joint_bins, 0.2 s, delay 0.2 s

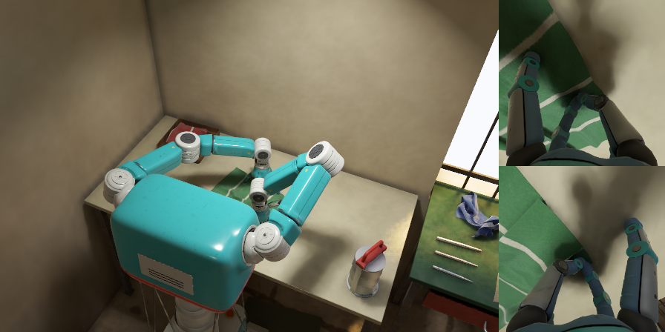R joints 114 40 -118 131 -95 47 109, 306 -129 13, 1 -1 -100, -100 0 -1, 0, tips 0 -2 122, 76 0 122, 0 5 123, -76 0 122. L joints 91 6 -79 53 -92 82 64, 505 -53 12, -1 0 -100, 100 0 -1, 0, tips 0 0 122, 76 0 122, 0 -7 123, -76 0 122. Torso joints 335. Base. Camera -716 -554 1460, 64 29 -71, 41 -91 0

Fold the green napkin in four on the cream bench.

128 128 128 128 128 128 128 0 128 128 128 128 128 128 128 128 128 128 128 128 129 126 129 117 129 128 119 0 128 128 128 128 128 128 128 128 128 128 128 128 128 128 128 128
